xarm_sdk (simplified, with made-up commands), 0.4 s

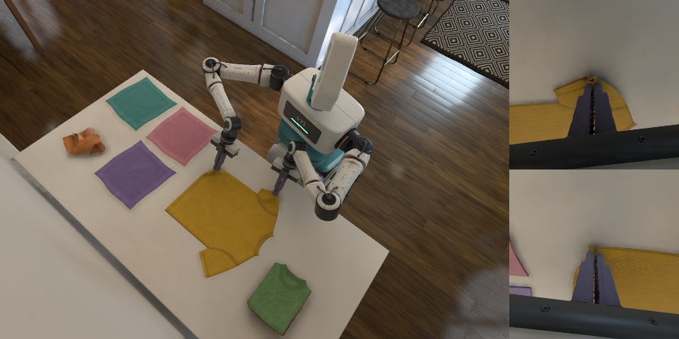R 463 -169 821, 42 9 -90, -20 98 0, 3. L 329 105 829, 42 15 -90, -32 95 0, 3. Base. Camera 868 413 2128, -36 -31 -88, -76 64 9
right.set_servo_cartesian([462.7, -169.5, 820.8, 179.8, 25.7, -168.6])
right.set_gripper_position(22)
left.set_servo_cartesian([328.7, 105.3, 828.9, 179.7, 26.4, -161.5])
left.set_gripper_position(20)
base.move(0.0, 0.0, 0.0)

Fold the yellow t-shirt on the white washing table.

right.set_servo_cartesian([469.9, -167.9, 836.5, 180.1, 20.7, -168.5])
right.set_gripper_position(14)
left.set_servo_cartesian([345.1, 108.4, 864.6, 179.6, 22.1, -163.5])
left.set_gripper_position(17)
base.move(0.0, -0.1, 0.0)
